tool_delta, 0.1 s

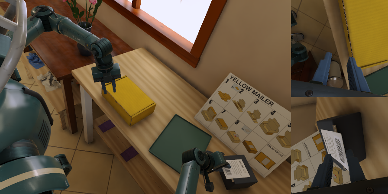R 452 681 316, 85 50 13, -50 86 -8, 26. L -49 606 596, 19 98 -4, 95 -17 27, 30. Base. Camera 773, 13 71 69, 98 -18 0

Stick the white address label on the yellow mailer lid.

R500500500500500500474 L500500500
